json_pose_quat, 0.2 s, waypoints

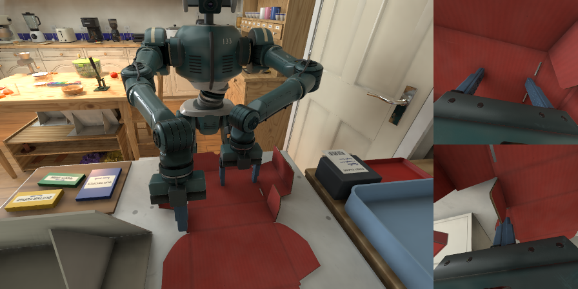R 685 -122 47, 25 1 -97, -1 100 1, 0. L 522 43 15, 0 0 -100, -2 100 0, 89. Base. Camera 981 -83 448, -83 10 -54, 12 99 1
{"right": {"position": [0.685, -0.122, 0.047], "rotation": [0.125, -0.003, 0.992, 0.004], "gripper": 0.000}, "left": {"position": [0.522, 0.043, 0.015], "rotation": [0.000, -0.009, 1.000, 0.000], "gripper": 0.089}, "base": [0.000, 0.000, 0.000]}

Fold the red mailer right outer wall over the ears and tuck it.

{"right": {"position": [0.687, -0.122, 0.043], "rotation": [0.123, -0.003, 0.992, 0.004]}, "left": {"position": [0.520, 0.045, -0.004], "rotation": [-0.006, -0.005, 1.000, 0.005], "gripper": 0.090}}
